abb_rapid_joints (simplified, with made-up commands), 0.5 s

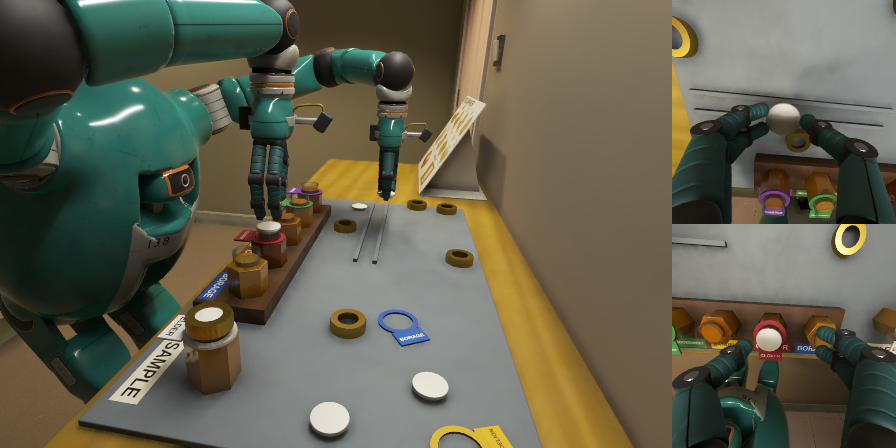R joints 129 64 -72 115 -67 96 -21, 417 -106 148, -1 -1 -100, 22 -98 0, 68, tips 0 -43 146, 12 42 147, -12 42 147. L joints 129 69 -89 96 -72 88 -28, 535 199 95, 0 1 -100, 15 -99 -1, 32, tips 0 26 146, 12 -24 146, -12 -24 147. Torso joints 377. Base. Camera 664 -628 330, -26 90 -36, 96 29 2
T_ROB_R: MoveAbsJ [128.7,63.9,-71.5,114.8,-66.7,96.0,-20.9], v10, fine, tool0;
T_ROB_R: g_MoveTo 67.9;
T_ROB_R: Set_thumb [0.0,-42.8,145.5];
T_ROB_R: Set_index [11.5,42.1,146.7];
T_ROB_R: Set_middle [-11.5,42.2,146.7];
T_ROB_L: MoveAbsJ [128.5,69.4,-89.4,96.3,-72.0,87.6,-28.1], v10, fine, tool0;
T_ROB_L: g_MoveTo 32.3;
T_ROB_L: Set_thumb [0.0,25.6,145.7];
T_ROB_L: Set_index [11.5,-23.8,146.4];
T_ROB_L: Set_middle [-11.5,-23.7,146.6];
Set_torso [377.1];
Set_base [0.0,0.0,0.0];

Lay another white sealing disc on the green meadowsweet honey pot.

T_ROB_R: MoveAbsJ [128.1,66.2,-70.7,111.7,-66.9,98.1,-29.1], v60, fine, tool0;
T_ROB_R: g_MoveTo 68.5;
T_ROB_R: Set_thumb [0.0,-43.0,145.5];
T_ROB_R: Set_index [11.5,42.5,146.7];
T_ROB_R: Set_middle [-11.5,41.8,146.7];
T_ROB_L: MoveAbsJ [137.2,67.8,-86.0,116.6,-64.9,87.2,-4.5], v300, fine, tool0;
T_ROB_L: g_MoveTo 16.8;
T_ROB_L: Set_thumb [0.0,21.7,144.7];
T_ROB_L: Set_index [11.5,-20.8,145.4];
T_ROB_L: Set_middle [-11.5,-18.7,145.5];
Set_torso [375.5];
